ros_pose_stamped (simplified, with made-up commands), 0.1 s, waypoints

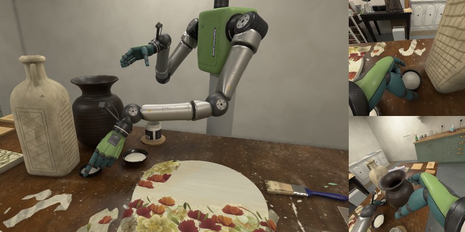R 482 -23 331, 44 68 -58, 86 -50 8, 96, tips 15 -12 123, 21 106 124, 4 106 125, -13 107 122, -28 104 102. L 721 281 30, 50 -26 -83, -45 -89 0, 62, tips 15 5 124, 15 -101 125, 6 -44 75, -10 -40 66, -21 -39 59. Camera 731 992 452, -38 -86 -35, -92 40 1
right_pose: {position: {x: 0.4821, y: -0.0234, z: 0.3311}, orientation: {x: -0.761, y: -0.460, z: -0.412, w: 0.200}}
right_gripper: {position: 0.0960}
right_thumb: {thumb_x: 0.0149, thumb_y: -0.0120, thumb_z: 0.1231}
right_index: {index_x: 0.0211, index_y: 0.1056, index_z: 0.1242}
right_middle: {middle_x: 0.0039, middle_y: 0.1063, middle_z: 0.1253}
right_ring: {ring_x: -0.0126, ring_y: 0.1067, ring_z: 0.1216}
right_little: {little_x: -0.0281, little_y: 0.1043, little_z: 0.1022}
left_pose: {position: {x: 0.7213, y: 0.2812, z: 0.0299}, orientation: {x: 0.930, y: -0.221, z: 0.287, w: 0.069}}
left_gripper: {position: 0.0618}
left_thumb: {thumb_x: 0.0154, thumb_y: 0.0045, thumb_z: 0.1241}
left_index: {index_x: 0.0153, index_y: -0.1007, index_z: 0.1248}
left_middle: {middle_x: 0.0063, middle_y: -0.0438, middle_z: 0.0748}
left_ring: {ring_x: -0.0101, ring_y: -0.0403, ring_z: 0.0661}
left_little: {little_x: -0.0211, little_y: -0.0389, little_z: 0.0594}

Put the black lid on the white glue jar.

right_pose: {position: {x: 0.4818, y: -0.0232, z: 0.3313}, orientation: {x: -0.760, y: -0.460, z: -0.412, w: 0.200}}
left_pose: {position: {x: 0.7320, y: 0.2809, z: 0.0159}, orientation: {x: 0.928, y: -0.222, z: 0.289, w: 0.074}}
left_gripper: {position: 0.0446}
left_thumb: {thumb_x: 0.0153, thumb_y: -0.0053, thumb_z: 0.1252}
left_index: {index_x: 0.0154, index_y: -0.0914, index_z: 0.1272}
left_middle: {middle_x: 0.0063, middle_y: -0.0438, middle_z: 0.0743}
left_ring: {ring_x: -0.0102, ring_y: -0.0404, ring_z: 0.0659}
left_little: {little_x: -0.0209, little_y: -0.0390, little_z: 0.0589}
